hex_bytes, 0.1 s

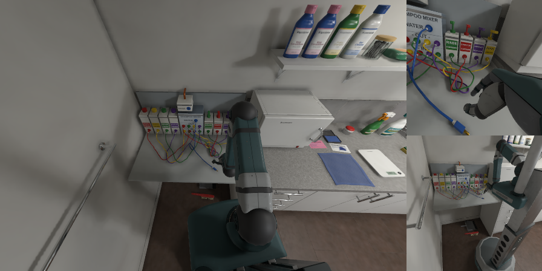R 109 852 495, -41 87 27, 52 -2 86, 12, tips 15 28 124, 16 66 125, 6 44 74. Base. Head -10 49. Camera 1790, 0 76 65, 100 0 0

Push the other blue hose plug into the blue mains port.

7E37F580A7F57FB7F7DFB800800800800800800800800800800800800800800
